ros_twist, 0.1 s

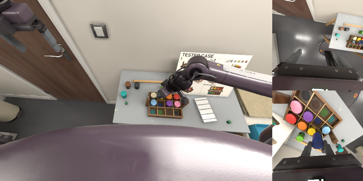R 410 -154 153, 22 18 -96, -63 77 0, 40. L 420 333 472, 0 0 -100, 0 -100 0, 110. Base. Head 0 62. Camera 119 0 728, 47 0 -88, 0 -100 0

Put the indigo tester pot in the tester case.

right_twist: {linear: {x: -0.093, y: -0.053, z: -0.111}, angular: {x: 0.01, y: 0.01, z: 0.09}}
right_gripper: {position: 0.031}
left_twist: {linear: {x: 0.000, y: 0.000, z: 0.000}, angular: {x: 0.00, y: 0.00, z: 0.00}}
left_gripper: {position: 0.110}
cmd_vel: {linear: {x: 0.000, y: 0.000}, angular: {z: 0.00}}
head: {pan: 0.00, tilt: 0.00}
